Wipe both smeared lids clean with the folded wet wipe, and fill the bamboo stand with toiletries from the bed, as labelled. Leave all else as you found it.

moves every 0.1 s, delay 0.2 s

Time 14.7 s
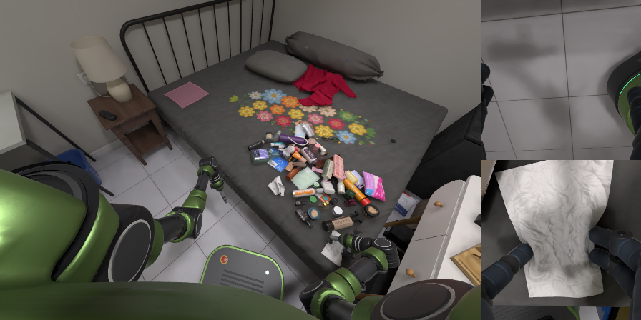C555 R620731280500600500576500435052t500465646i512534647m488534647e558656233 L467737358501600505553503415126t500575645i512426647m488426647e450651290

Rt500505500i500495500m500495500
Rt500505500i500499500m500495500
Rt500505500m500495500
Rt500505500m500495500
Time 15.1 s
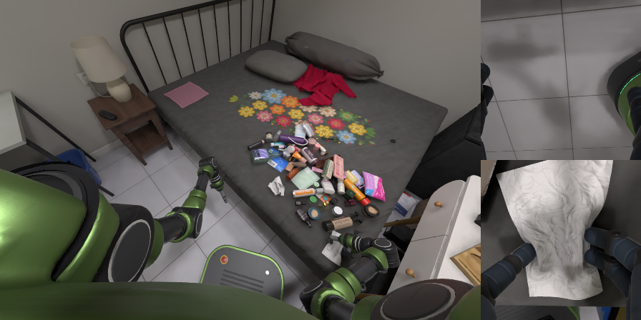C555 R620731280500600500576500435044t500468646i512530647m488529647e558656233 L467737358501600505553503415126t500575645i512426647m488426647e450651290

Rt500505500m500499500
Rt500505500
Rt500505500
Rt500506500
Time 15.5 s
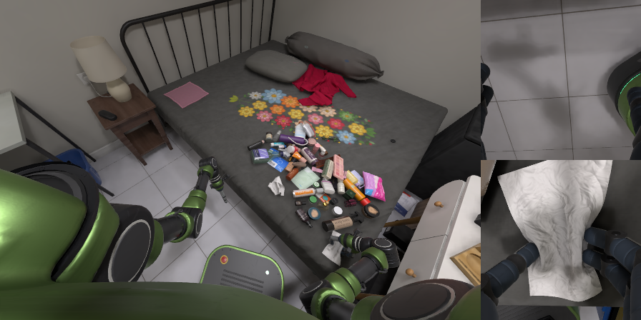C555 R620731280500600500576500435039t500473646i512531647m488528647e558656233 L467737358501600505553503415126t500575645i512426647m488426647e450651290

hold
Rt500506500
Rt500506500
Rt500506500
Rt500506500
Rt500506500
Rt500506500
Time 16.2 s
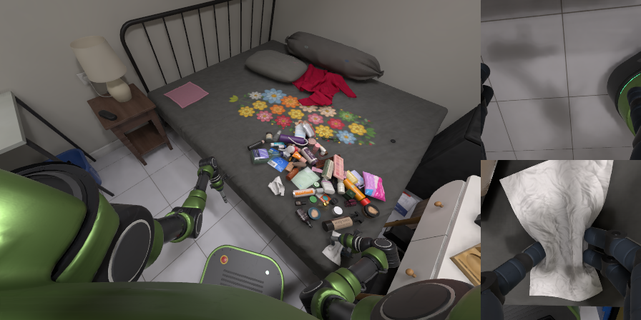C555 R620731280500600500576500435032t500480646i512530647m488528647e558656233 L467737358501600505553503415126t500575645i512426647m488426647e450651290

Rt500507500
Rt500507499
Rt500507499
Rt500507500
Rt500506500
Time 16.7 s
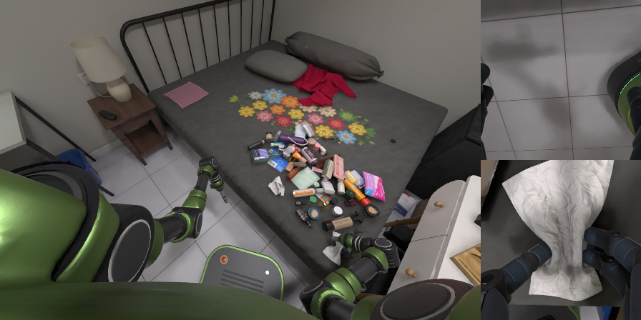C555 R620731280500600500576500435026t500486646i512530647m488527647e558656233 L467737358501600505553503415126t500575645i512426647m488426647e450651290

Rt500505500
Rt500506500
Rt500506500
Rt500506500
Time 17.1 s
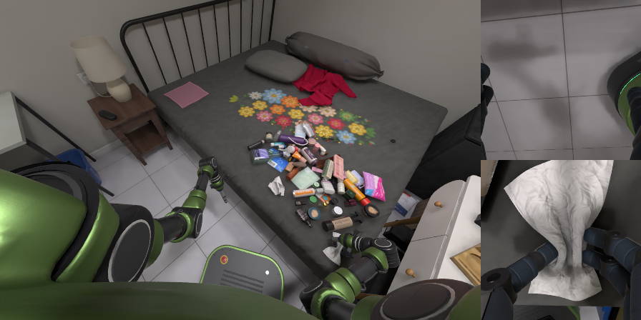C555 R620731280500600500576500435020t500491646i512530647m488527647e558656233 L467737358501600505553503415126t500575645i512426647m488426647e450651290

Rt500506500
Rt500511494i500490498m500490498
Rt500522486i500479494m500480494
R500502499500499500500t500528478i500472490m500472489
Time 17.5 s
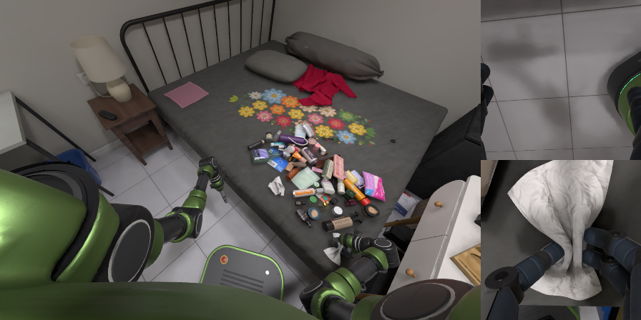C555 R620731280500600500576500435011t500498645i512529646m488526647e558656233 L467737358501600505553503415126t500575645i512426647m488426647e450651290

R499500499500497500500t500522483i500477492m500477491
R499500500500496500500t500519486
R499500500500495500500i500481493
R500500500500494500500
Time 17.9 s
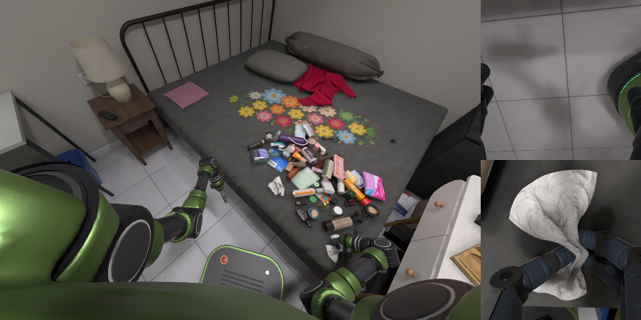C555 R620732280500600500577500437000t500506639i512520644m488520645e558656233 L467737358501600505553503415126t500575645i512426647m488426647e450651290

R500500499500494500500
R500492499500495500500
R500478499
R498463502503498498500
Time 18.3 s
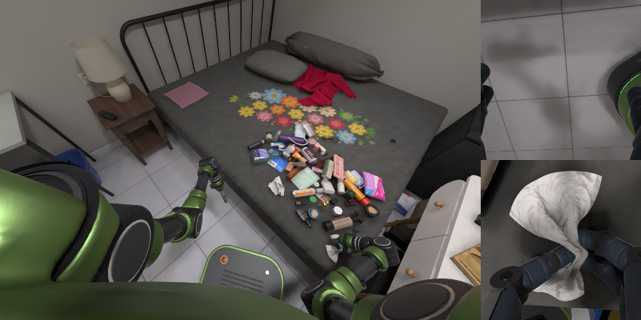C555 R620731280500600499581500442000t500506640i512519644m488519645e558656233 L467737358501600505553503415126t500575645i512426647m488426647e450651290

R494454507508499494500
R486453518513498491500
R477457532517494489500
R470466545517491490500
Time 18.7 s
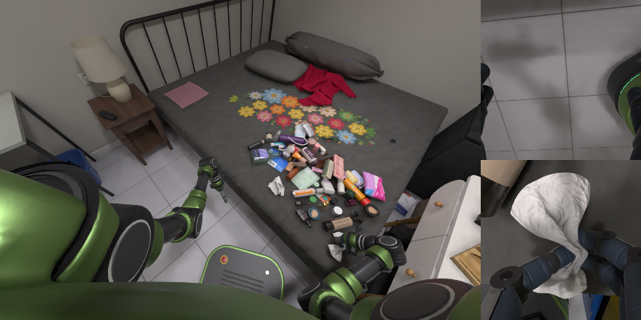C555 R618719282505600506582499443000t500506640i512519644m488519645e553656231 L467737358501600505553503415126t500575645i512426647m488426647e450651290

R465475553516488493500
R464485557513487495500 L500500500
R464495557510487497500
R468503552507488498500
